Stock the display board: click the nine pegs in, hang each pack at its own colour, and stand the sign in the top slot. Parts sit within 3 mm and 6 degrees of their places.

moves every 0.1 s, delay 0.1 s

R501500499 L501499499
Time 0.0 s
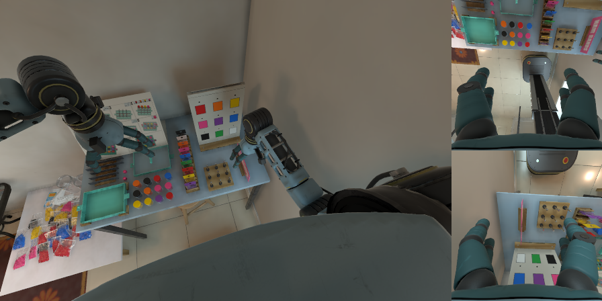C560 R527660338500600500405500469112t519434631i519566631m481566631r481434631e564617272 L438604310500600500595500531112t519566631i519434631m481434631r481566631e385550254

B501503500
B504511499
R499499499 L499500499 B508521497
B512532495
B516541494
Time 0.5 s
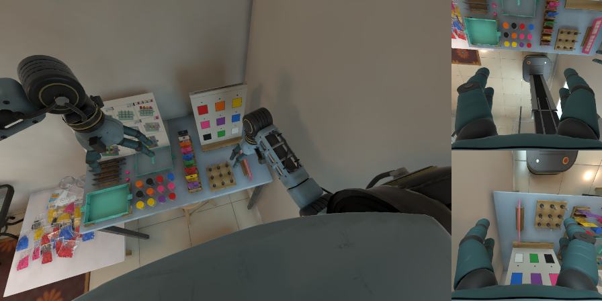C560 R526661338500600500405500469112t519434631i519566631m481566631r481434631e563617272 L437603310499600500595501531112t519566631i519434631m481434631r481566631e384550254

B518548494
B520554493
B522558492
B523559492
B522558492
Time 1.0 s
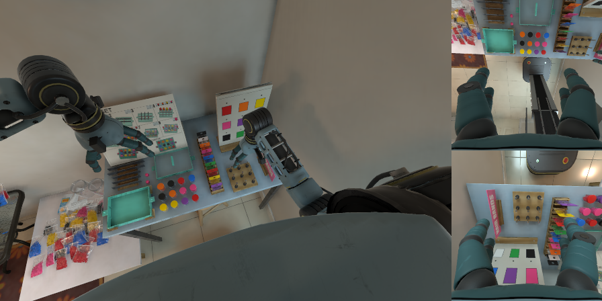C560 R527660338500600500405500469112t519434631i519566631m481566631r481434631e568617272 L438604310500600500595500531112t519566631i519434631m481434631r481566631e389550254

B521556493
B519552493
B517545494
B514537495
B511529496
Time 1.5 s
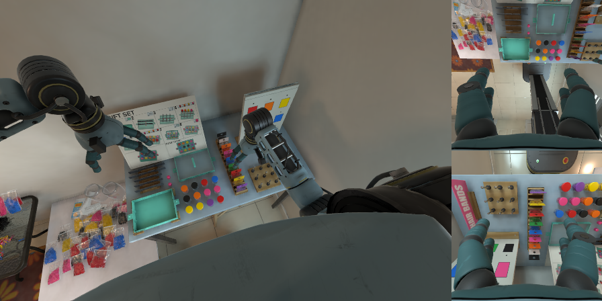C560 R528660338501600500405501469112t519434631i519566631m481566631r481434631e568617272 L438604310501600500595499531112t519566631i519434631m481434631r481566631e389550254

B507519497
hold
hold
hold
hold
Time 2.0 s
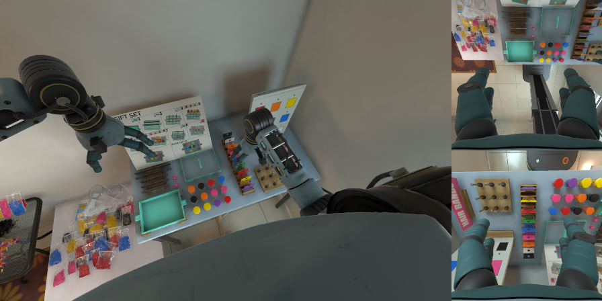C560 R528660338500600500405500469112t519434631i519566631m481566631r481434631e566617271 L439604310500600500595500531112t519566631i519434631m481434631r481566631e387550255

hold
hold
R498501499 L498501499
R501505499e500505501 L501504499e500505501
R502511499e500512501 L503510498e500512501
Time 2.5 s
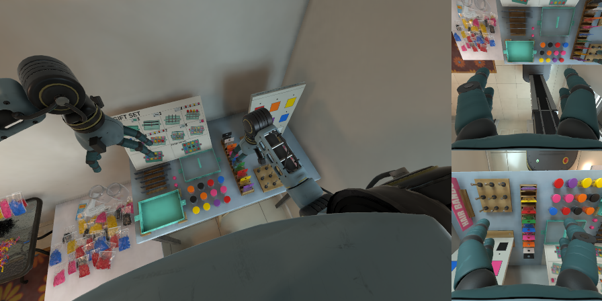C560 R527661338500600500405500469112t519434631i519566631m481566631r481434631e565617272 L438604310500600500595500531112t519566631i519434631m481434631r481566631e386550254

R502518499e499520501 L503518498e500520501
R501525499e499524501 L501525499e500525501
R500531499e500526500 L500531500e500528501
R500531499e500526500 L499531500e500528501
R500528499e500526501 L500529499e500527500
